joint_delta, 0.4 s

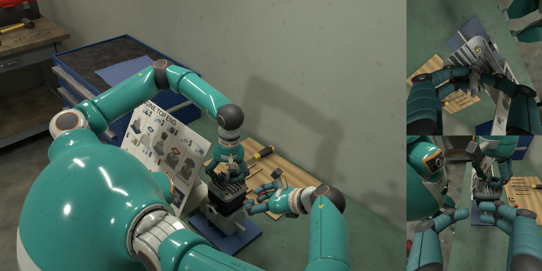R joints 16 106 -3 121 -20 62 -169, 320 -216 288, -7 83 -56, 100 7 -1, 16, tips 0 -17 129, 12 16 130, -12 16 131. L joints 115 27 -76 98 -76 87 -124, 361 -77 227, 1 1 -100, -78 62 0, 15, tips 0 19 130, 12 -16 131, -12 -10 128. Torso joints 468. Base. Camera -235 -659 1017, 52 61 -60, 76 -65 0

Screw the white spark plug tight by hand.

R512493489500492502506501t500499500i500500500m500500500 L533504457498529460982507t500502500i500497500m500491502 T501 B500500500
